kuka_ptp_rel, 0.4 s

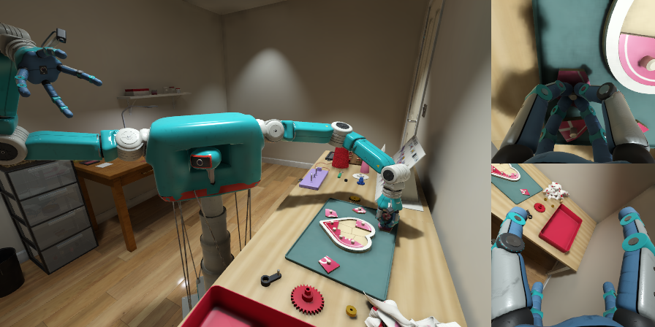R joints 47 90 29 110 -54 93 -71, 299 -334 579, 58 63 -53, 68 -72 -12, 126, tips 0 -73 123, 72 0 123, 0 72 123, -72 0 123. L joints 15 85 -32 81 -92 71 -97, 356 631 27, 0 0 -100, -7 -100 0, 8, tips 0 11 123, 10 0 123, 0 -11 123, -11 0 123. Torso joints 454. Base. Camera 926 -108 570, -90 27 -33, 30 95 -4

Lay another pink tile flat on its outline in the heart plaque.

R: PTP_REL {A1 0.02, A2 0.02, A3 -0.08, A4 0.00, A5 0.00, A6 -0.04, A7 -0.01}
L: PTP_REL {A1 0.31, A2 3.20, A3 1.32, A4 3.46, A5 2.01, A6 2.07, A7 11.61}
L: GRIP(0.0)
